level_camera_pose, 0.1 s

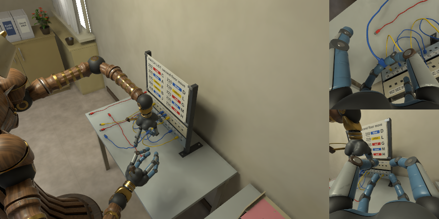R -54 960 748, 52 -19 83, 63 74 -22, 50, tips 0 -35 179, 35 0 179, 0 35 179, -35 0 179. L -81 1023 967, 3 99 16, -77 -8 63, 9, tips 0 14 161, 116 0 177, 0 -15 161, -116 1 177. Base. Camera 2049, 1 65 76, 100 -2 0
R487740437552481583563574478050t500500500i500500500m500500500r500500500 L480756492503599516423492563009t500500500i500500500m500500500r500500500 B500500500

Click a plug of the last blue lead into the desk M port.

R477747447548478585566573482050t500501500 L480753497510596525412497548000t500493494m500512491
